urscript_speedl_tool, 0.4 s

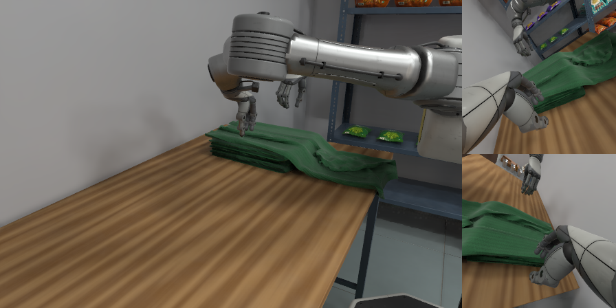R 242 322 1387, -6 100 -4, -88 -7 -48, 39, tips 14 23 134, 25 78 136, 7 79 135, -11 79 131. L 46 321 1049, 2 100 6, -40 7 -91, 35, tips 14 -25 134, 25 -76 136, 7 -76 136, -11 -77 131. Base. Camera 475, 0 36 93, 100 0 0

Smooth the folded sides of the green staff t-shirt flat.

speedl(in_tool([-0.014, 0.020, 0.001, 0.00, 0.00, 0.13]), a=5) # right
rq_move(152) # right
set_thumb([0.000, -0.002, 0.000]) # right
set_index([0.000, 0.002, 0.000]) # right
set_middle([0.000, 0.003, 0.000]) # right
set_ring([0.000, 0.002, 0.000]) # right
speedl(in_tool([-0.021, -0.022, 0.001, 0.00, -0.01, -0.20]), a=5) # left
rq_move(160) # left
set_thumb([-0.001, 0.005, 0.000]) # left
set_index([0.000, -0.004, 0.000]) # left
set_middle([0.000, -0.004, 0.000]) # left
set_ring([0.000, -0.004, 0.002]) # left
set_base([0.000, 0.000, 0.000])
